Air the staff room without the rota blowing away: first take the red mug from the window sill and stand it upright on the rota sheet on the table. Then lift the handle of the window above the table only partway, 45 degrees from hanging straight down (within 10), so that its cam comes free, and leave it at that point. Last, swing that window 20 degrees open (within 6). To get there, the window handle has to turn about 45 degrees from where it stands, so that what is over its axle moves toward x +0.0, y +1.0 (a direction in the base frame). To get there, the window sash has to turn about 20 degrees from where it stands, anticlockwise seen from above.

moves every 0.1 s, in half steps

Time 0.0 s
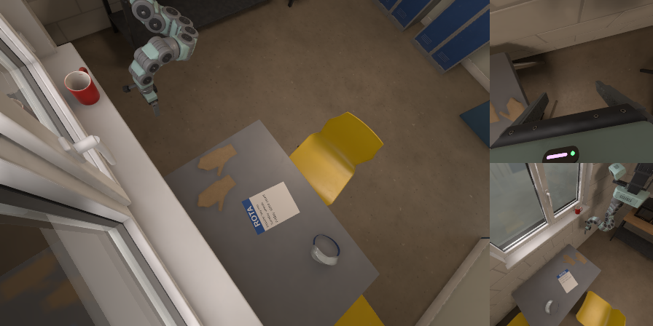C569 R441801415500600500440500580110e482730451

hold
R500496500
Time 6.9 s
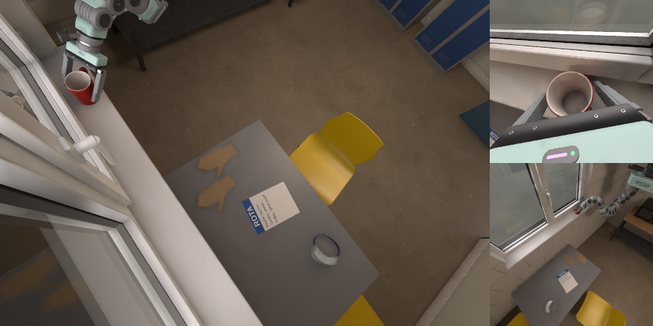C569 R401712371468575441412500548104e452687451

hold
hold
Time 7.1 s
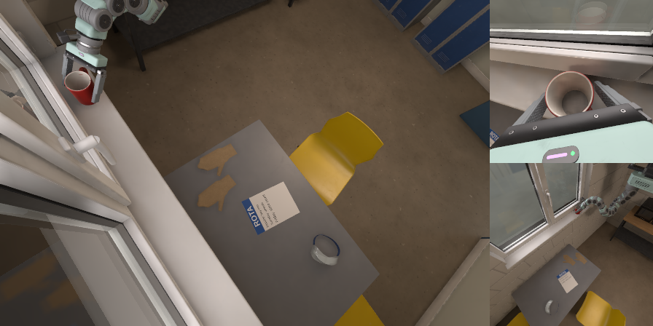C569 R401712371468574441412500547104e452687451

R500500500500500500460
R500500500500500500460
R498500500500500500460
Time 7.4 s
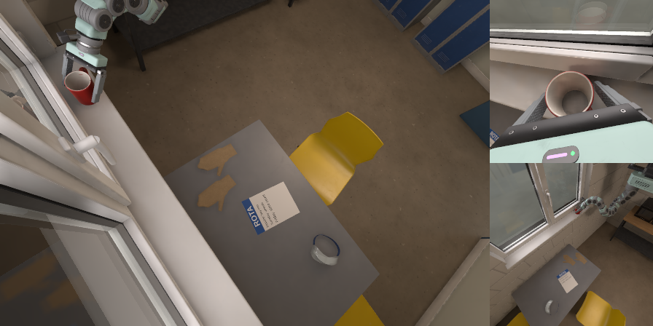C569 R401712371468574441412500547104e452687451

hold
R500500500500500500460
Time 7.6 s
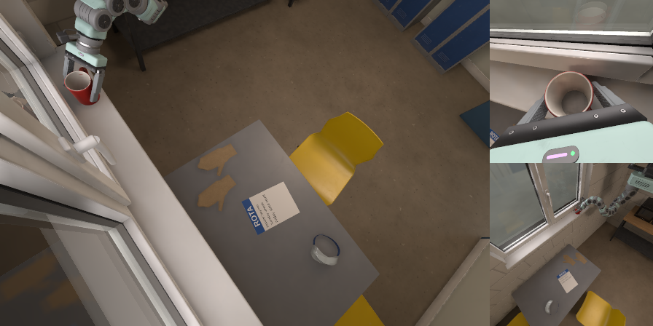C569 R400713371468574441412500547089e452687451

R500500500500500500460
R500500500500500500460
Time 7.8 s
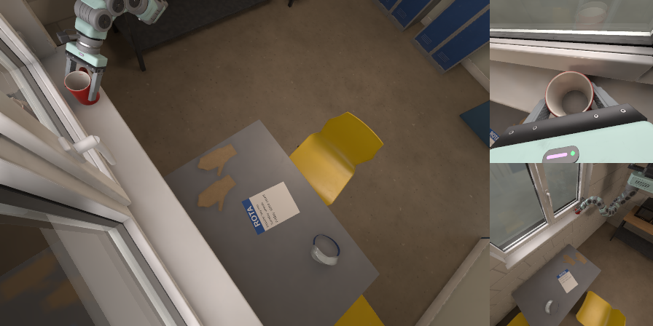C569 R400713371468574441412500547079e452687451

R500500500500500500490
R500500500500500500490
R500500500500500500490
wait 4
R502488502
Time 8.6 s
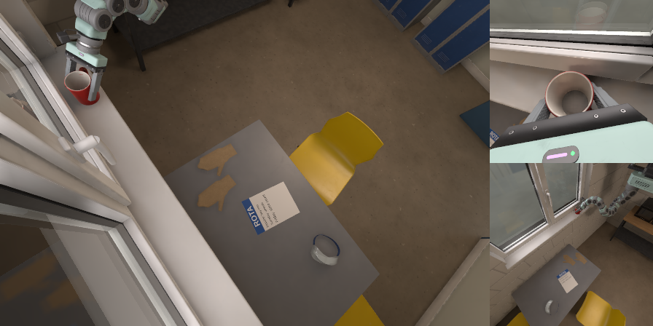C569 R400713371468574441412500547079e452687451

R504476506
R506468506
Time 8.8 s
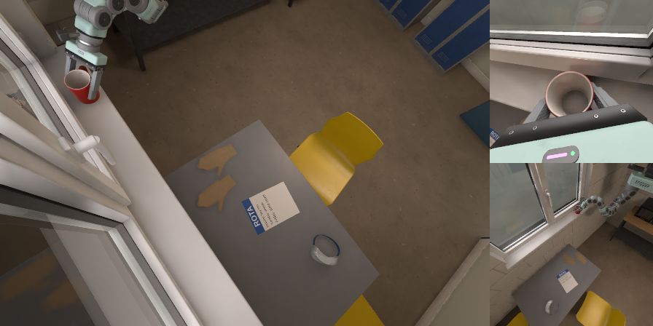C569 R401710371468574441412500547079e452686451

R506472506
R504482504
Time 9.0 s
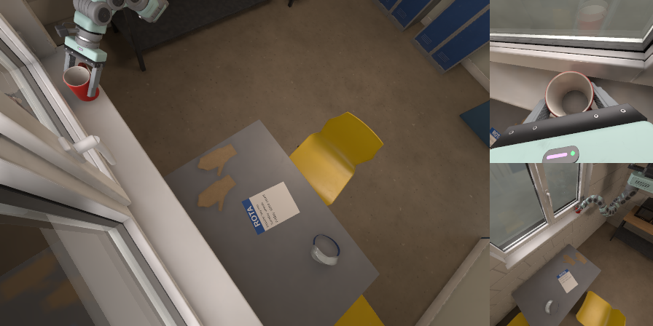C569 R402707372468574441412500547079e453684451

hold
hold
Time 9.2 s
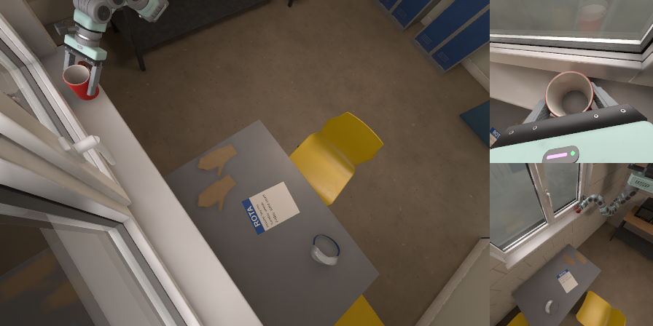C569 R402707372468574441412500547079e453683451

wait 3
R502498498
hold
